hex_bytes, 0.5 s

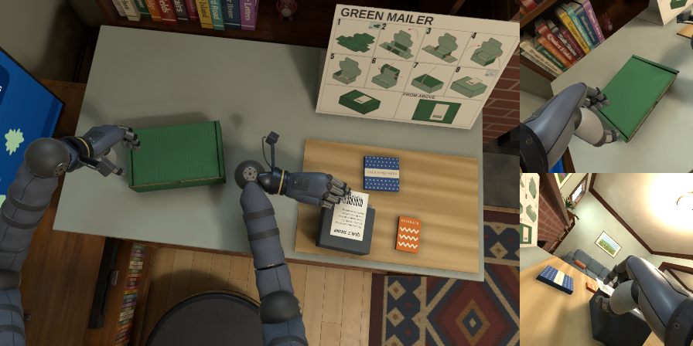R 190 967 189, 75 64 -16, 63 -77 -13, 14, tips 15 26 124, 15 67 125, 6 44 75, -10 40 66, -22 39 60. L -306 908 257, 15 97 -20, -32 -14 -94, 49, tips 15 -15 124, 21 -79 125, 4 -80 125, -12 -80 122, -27 -82 109. Base. Camera 1214, 0 97 24, 100 0 0

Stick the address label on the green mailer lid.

800800800800800800F817F985F8008107948028008008008008008008008008008008008008008008007BF800800800800800800800800800800800800800800800800800800
